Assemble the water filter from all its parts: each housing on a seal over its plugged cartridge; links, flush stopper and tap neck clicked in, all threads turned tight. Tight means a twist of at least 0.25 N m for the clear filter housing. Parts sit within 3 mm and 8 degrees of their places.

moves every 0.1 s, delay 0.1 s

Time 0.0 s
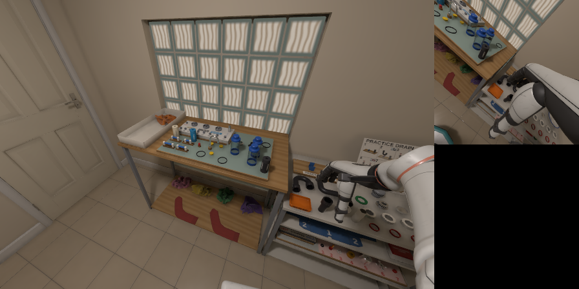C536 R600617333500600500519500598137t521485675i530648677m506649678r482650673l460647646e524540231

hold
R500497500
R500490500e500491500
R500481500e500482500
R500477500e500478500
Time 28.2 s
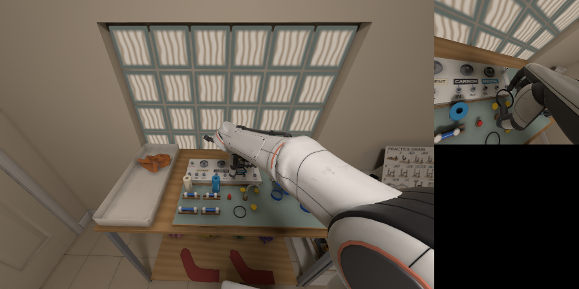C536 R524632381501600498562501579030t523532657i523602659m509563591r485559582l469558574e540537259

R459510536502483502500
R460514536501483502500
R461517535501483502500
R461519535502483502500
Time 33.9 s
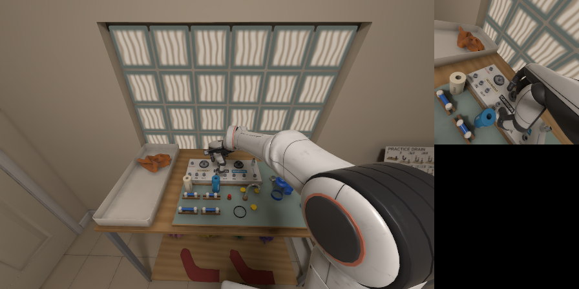C536 R499637392495600501461497592035t522528663i522605664m509561605r486557594l470555585e539539270

R528501458498483499500
R528507458499482499500
R528512457499482499500
R527516458499483499500t500500499i500499499
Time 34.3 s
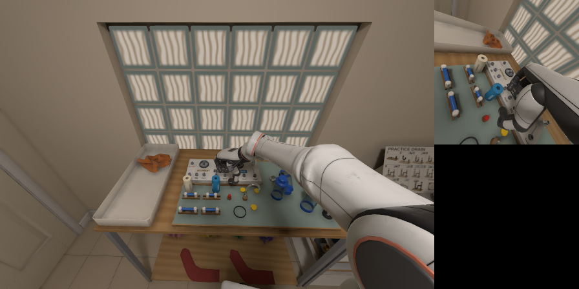C536 R511639373497600501438497579034t522529662i522605663m509561605r486557594l470555585e543537256

R526519459499483499500
R524520462498483498500t500500499
R522521466498483498500
R518527472498487499500t500501499i500500499
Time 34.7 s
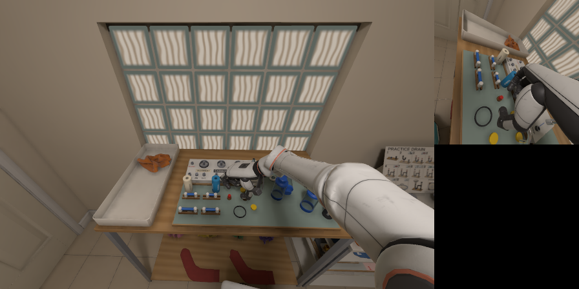C536 R521647357499600502420498560033t522529661i522604662m509561605r486557594l470555585e544536249

R514533478498493499500
R509532487
R504524495
R502513498
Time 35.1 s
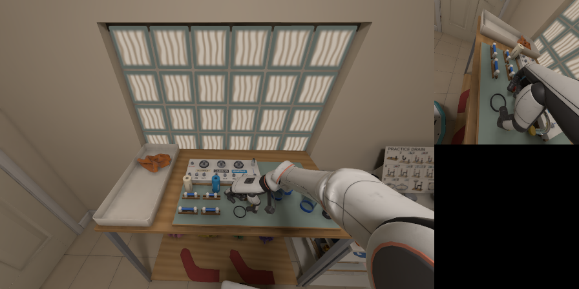C536 R526660349500600500415499552032t522530660i522604661m509561605r486557594l470555585e544536252

R501504499
hold
R500499499
R500499499
R500501499500499500500
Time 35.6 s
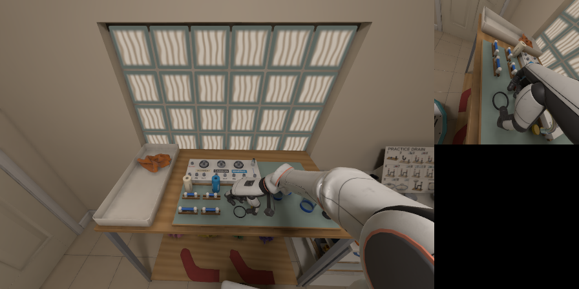C536 R526662349500600500415500553032t522530660i522604661m509561605r486557594l470555585e545536255

R500504499500499499500
R499505499
R499505498
R500505499
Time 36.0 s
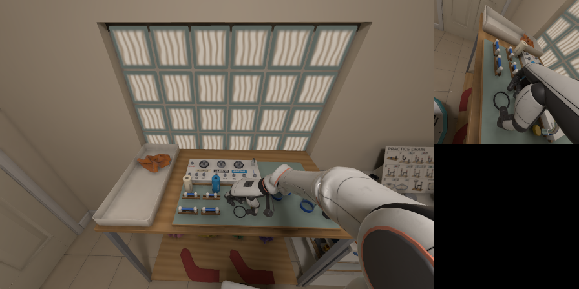C536 R526664349501600500414501552032t522530660i522604661m509561605r486557594l470555585e545537255

R501504499
R501504499
R501505499
R500505500
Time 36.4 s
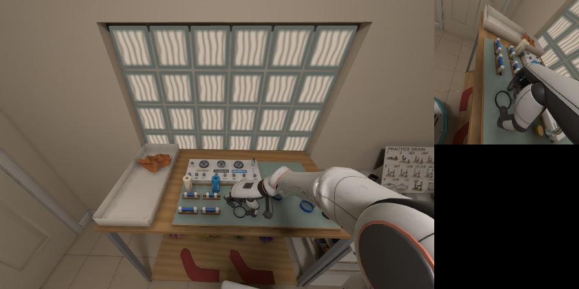C536 R526666349501600500414501552032t522530660i522604661m509561605r486557594l470555585e545537257

R500505500500500499500
R501504500
R501504499500500500500
R500505499
